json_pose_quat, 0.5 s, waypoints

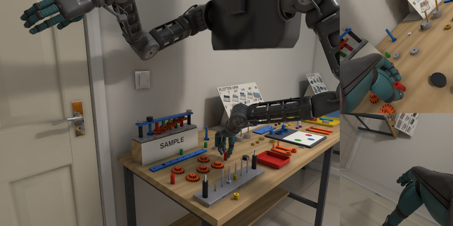R 744 -135 534, 53 -72 -44, 75 64 -15, 96, tips 15 -12 123, 21 106 124, 4 106 125, -13 107 122. L 119 -11 34, 0 0 -100, 33 94 0, 23, tips 15 -28 124, 24 -66 125, 7 -66 125, -10 -40 66. Base. Camera 923 579 451, -62 -75 -23, -77 64 -2
{"right": {"position": [0.744, -0.135, 0.534], "rotation": [0.449, 0.320, 0.787, -0.277], "gripper": 0.096, "thumb": [0.015, -0.012, 0.123], "index": [0.021, 0.106, 0.124], "middle": [0.004, 0.106, 0.125], "ring": [-0.013, 0.107, 0.122]}, "left": {"position": [0.119, -0.011, 0.034], "rotation": [0.001, 0.168, 0.986, -0.002], "gripper": 0.023, "thumb": [0.015, -0.028, 0.124], "index": [0.024, -0.066, 0.125], "middle": [0.007, -0.066, 0.125], "ring": [-0.010, -0.040, 0.066]}, "base": [0.000, 0.000, 0.000]}

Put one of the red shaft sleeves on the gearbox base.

{"right": {"position": [0.745, -0.135, 0.534]}, "left": {"position": [0.120, -0.011, 0.033], "gripper": 0.010, "thumb": [0.015, -0.035, 0.124], "index": [0.024, -0.058, 0.125], "middle": [0.007, -0.058, 0.125]}}
